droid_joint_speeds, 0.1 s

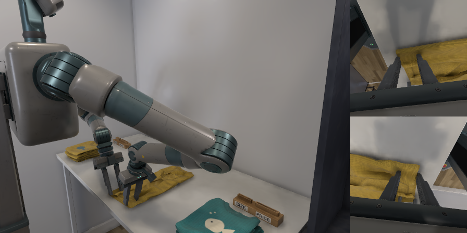R joints 55 41 -110 132 -143 60 12, 308 -81 25, 0 35 -94, -100 -1 0, 41. L joints 53 34 -108 131 -146 64 17, 296 33 23, 0 -36 -93, 100 0 0, 42. Torso joints 841. Base. Camera -114 -859 582, 64 73 -22, 75 -66 -2

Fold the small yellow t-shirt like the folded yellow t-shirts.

[-0.01, 0.00, 0.00, -0.02, -0.01, -0.01, -0.01, 0.68, -0.01, -0.01, 0.00, -0.03, 0.00, -0.01, -0.01, 0.67, 0.000, 0.000, 0.000, 0.00]
